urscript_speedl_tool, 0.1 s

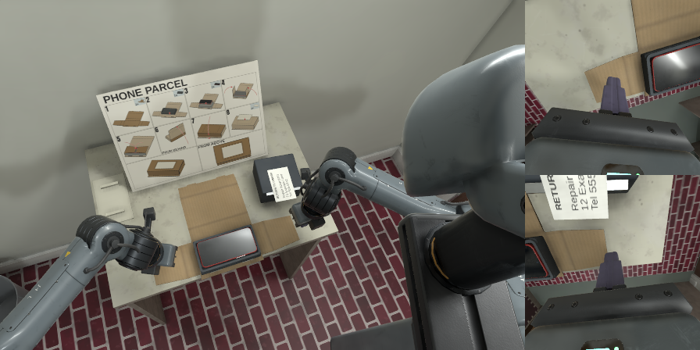R 189 965 348, -3 100 6, 92 0 39, 0. L -171 965 242, 11 98 18, 99 -9 -12, 0. Base. Camera 1826, 7 89 45, 100 -8 0

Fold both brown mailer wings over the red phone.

speedl(in_tool([0.008, 0.019, 0.048, 0.01, -0.16, 0.05]), a=5) # right
rq_move(255) # right
speedl(in_tool([-0.046, -0.141, 0.016, 0.39, -0.44, -1.08]), a=5) # left
rq_move(255) # left
set_base([0.000, 0.000, 0.00])
